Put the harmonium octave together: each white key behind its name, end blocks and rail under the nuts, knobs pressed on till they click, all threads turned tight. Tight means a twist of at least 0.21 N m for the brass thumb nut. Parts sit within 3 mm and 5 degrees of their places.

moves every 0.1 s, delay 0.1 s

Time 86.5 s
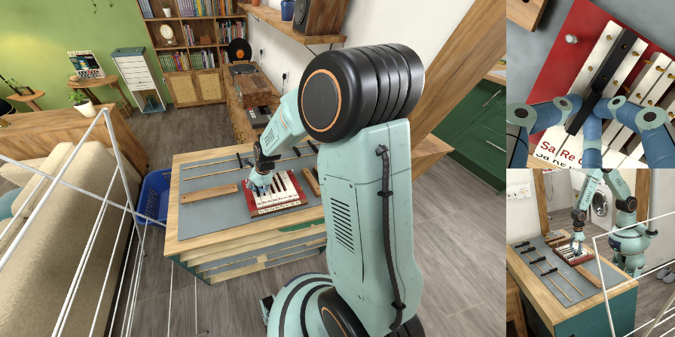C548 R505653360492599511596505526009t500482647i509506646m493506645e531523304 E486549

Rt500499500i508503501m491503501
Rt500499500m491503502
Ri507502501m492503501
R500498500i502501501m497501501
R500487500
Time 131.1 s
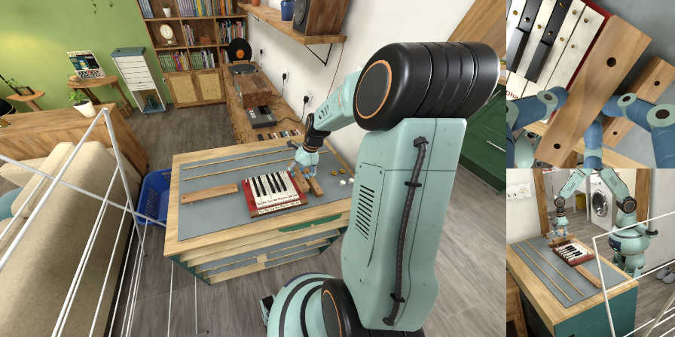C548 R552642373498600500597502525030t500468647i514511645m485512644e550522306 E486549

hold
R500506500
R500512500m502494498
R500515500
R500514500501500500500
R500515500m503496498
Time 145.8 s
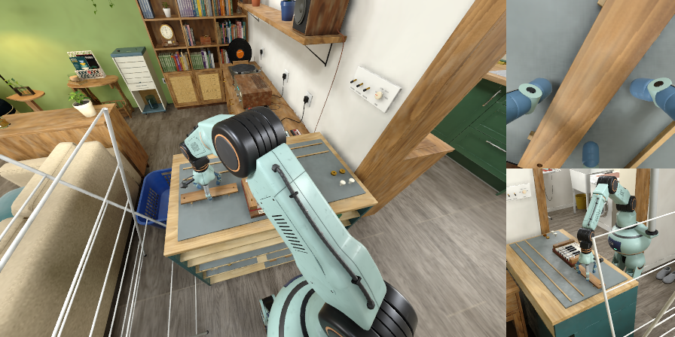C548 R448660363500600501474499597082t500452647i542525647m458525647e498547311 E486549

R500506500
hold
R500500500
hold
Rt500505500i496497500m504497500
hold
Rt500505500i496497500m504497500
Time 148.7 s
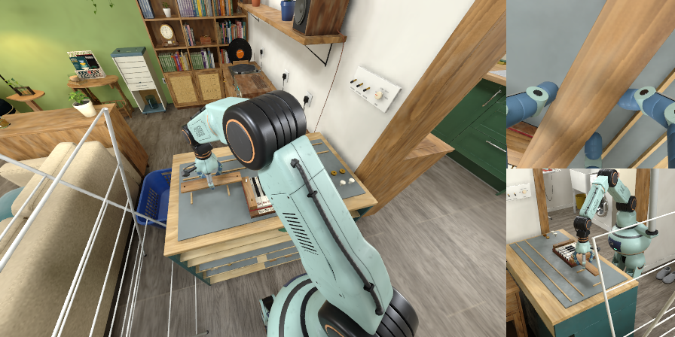C548 R456643366500600501474499597058t500458647i528520646m472520645e506538308 E486549

R551499521
R551500520
R551499521
R551500520i497493499m503493499
R551500521499500499500
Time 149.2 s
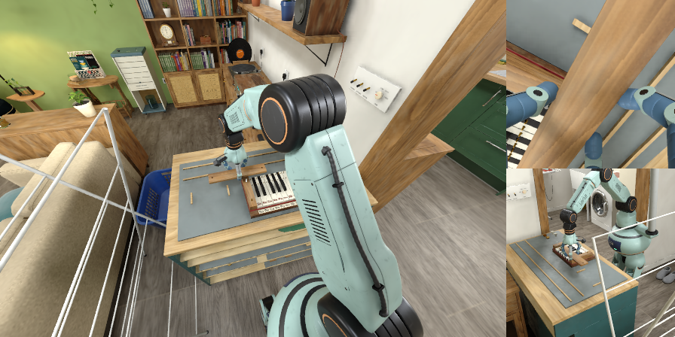C548 R484642378501600501474500597058t500458647i528520646m472520645e519534312 E486549

R551500520
R549500520
R541503517
R530507512
R516505506i498492499m502492499
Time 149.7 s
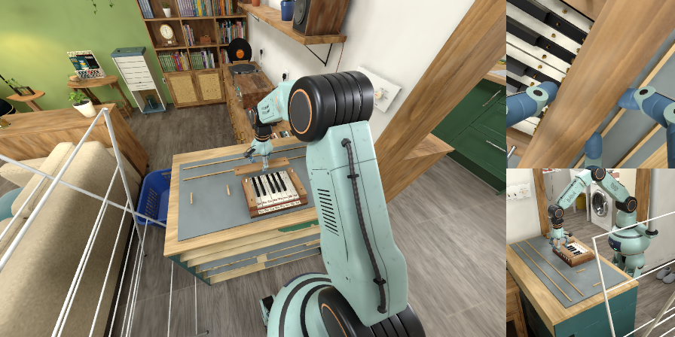C548 R511643388501600499474501596058t500458647i528520646m472520646e531534317 E486549

hold
hold
R499500500
R500500498
R503500490501500500500
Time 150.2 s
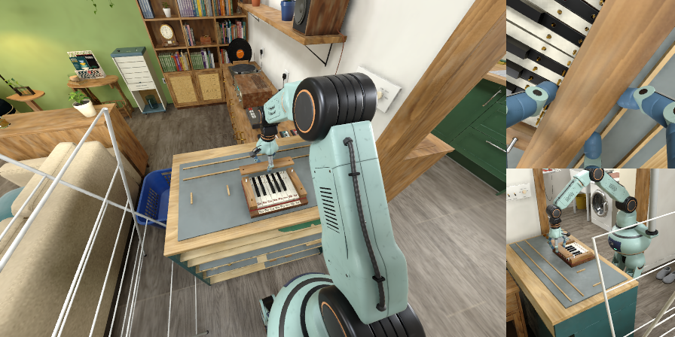C548 R515644390502600500474501597058t500458647i528519646m472519646e533535319 E486549

R506500481
R507500477500500501500
R506500480
R504500487
R502501493
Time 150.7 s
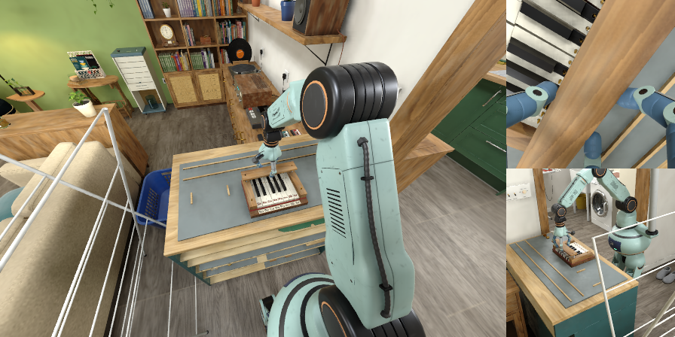C548 R517644381501600501474500596058t500458647i528519646m472519646e534529313 E486549

R501502498
R500504500
R500505500
R500505500
hold
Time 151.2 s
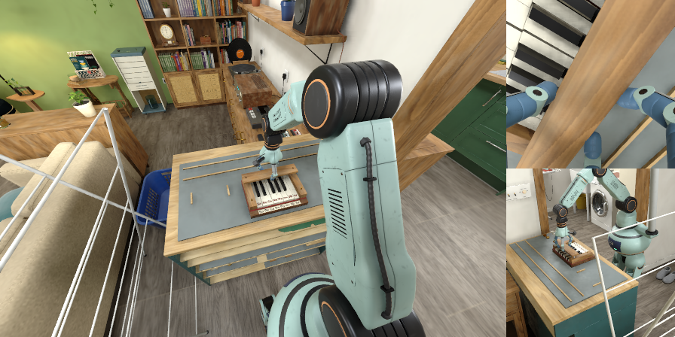C548 R518646380501600500474500596058t500458647i528519646m472519646e535529313 E486549

hold
hold
R500505500
R500510500i499492499m501492499
R500509500
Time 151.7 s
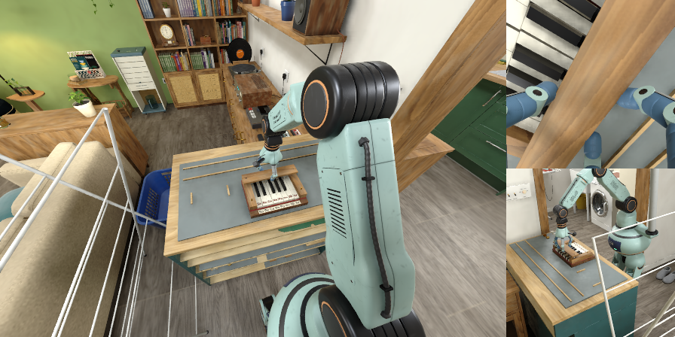C548 R518648380501600500474500596058t500458647i528519646m472519646e534530314 E486549

R500506500
R500503500
hold
hold
Rt500508499i499495499m502495499
Rt500503500i500498500m500498500
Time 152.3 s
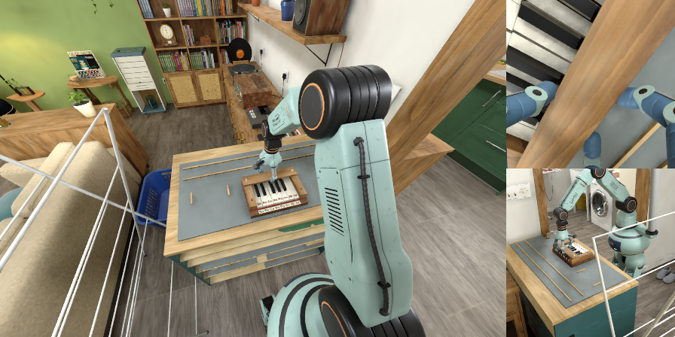C548 R518651380501600500474500596058t500458647i528519646m471519646e534531315 E486549

Rt500499500i501501500m499501500
Rt500497500i503502500m497502500
Rt500496500i504502500m496502500
Ri504501500
Rt500500499i506502500m495502500
Rt500503499i506502500m495501500
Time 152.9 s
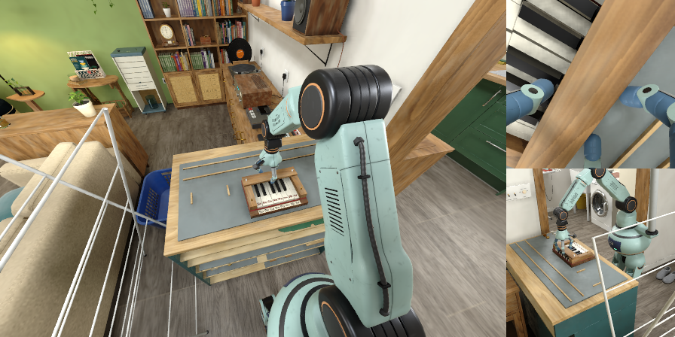C548 R518651380501600500474500596066t500453647i532521646m468521646e534531315 E486549

R500499500i505501500m495501500
R500492500t500502500
R500485500
R500482500
R500484500
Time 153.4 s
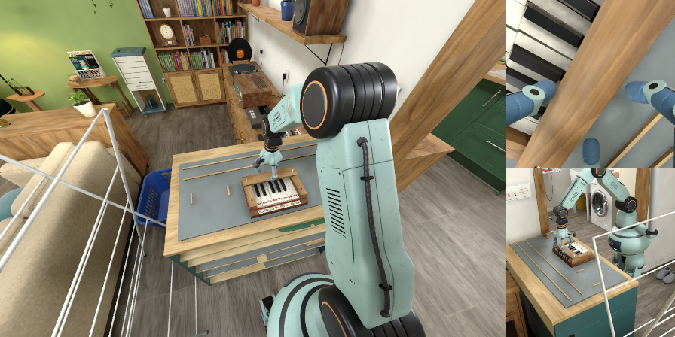C548 R518647380501600500474500596072t500456646i537522646m463522646e535530314 E486549

R500490500
hold
hold
hold
R513496499t500512500i490494500m510494500
R527492498500501500500
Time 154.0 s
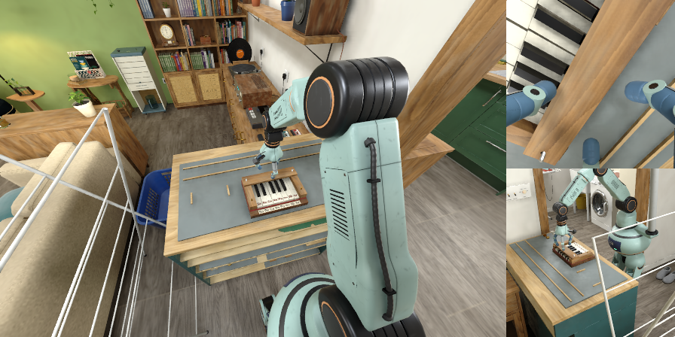C548 R518643380501600500474500596072t500456646i538522646m463522646e535528312 E486549

R541494497501504500500t500512500i490494500m510494500
R550498497500508500500t500510500i490494500m509494500
R554500497500517500500t500503499i497498499m503498499
R554500497500525500500t500504500i498498500m502498500
R554500496500532500500t500501500i499499500
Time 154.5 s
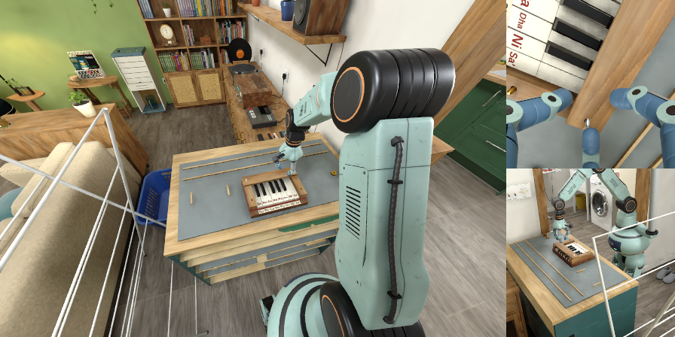C548 R541641378500600501488499599040t500473646i524514646m476514646e545524309 E486549

R553500496500536500500t500505499i495497499m505497499
R553500496500539499500t500500501i500501500m500500501
R554500497500541499500t500503499i497498499m503498499
R553500497500540500500t500500501i500500501m501500501
R553500496500539500500t500503499i497498499m503498499
